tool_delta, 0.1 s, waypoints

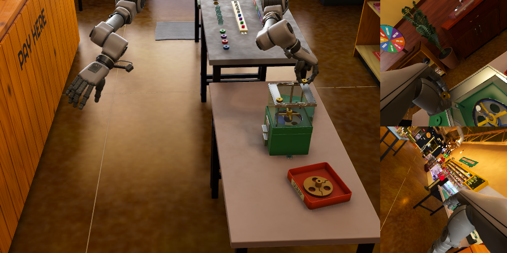R -359 894 1400, -36 90 -24, -35 -37 -86, 96, tips 15 -12 123, 26 105 124, 5 106 125, -16 106 122, -40 102 103. L 427 919 1582, 1 100 2, -100 1 -7, 15, tips 16 -31 124, 22 -61 125, 5 -62 125, -12 -43 56, -28 -40 51. Base. Camera 1179, 0 58 81, 100 1 0

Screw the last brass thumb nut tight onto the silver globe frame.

R500500500t500500500 L501500504500500500486t502486496i499508497m500506498r500500500l500500500 B500500500
